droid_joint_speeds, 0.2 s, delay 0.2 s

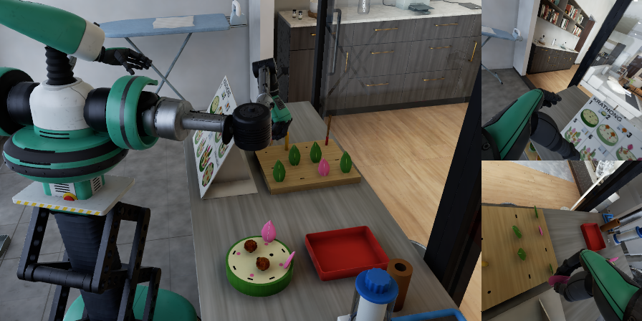R joints 103 99 -92 109 77 -109 123, 337 -521 187, 8 30 -95, -44 -84 -30, 3, tips 15 37 125, 24 54 126, 7 55 125, -10 43 57, -22 41 52. L joints 44 21 -17 115 61 -77 59, 503 9 325, -12 -85 -51, -99 13 2, 96, tips 15 12 123, 21 -106 124, 4 -106 125, -13 -107 122, -28 -104 102. Torso joints 260. Base. Camera -870 -708 867, 82 20 -54, 23 -97 -3

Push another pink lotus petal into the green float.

[-0.01, -0.08, -0.01, -0.05, 0.00, -0.02, 0.03, 1.00, 0.000, 0.000, 0.000, 0.000, 0.000, 0.000, 0.000, 0.000, 0.000, 0.000, 0.000, 0.000, 0.000, 0.000, 0.000, 0.01, -0.01, 0.00, -0.08, 0.02, 0.02, -0.05, 0.00, 0.000, 0.000, 0.000, 0.000, 0.000, 0.000, 0.000, 0.000, 0.000, 0.000, 0.000, 0.000, 0.000, 0.000, 0.000, 0.000, -0.095, 0.005, -0.36]
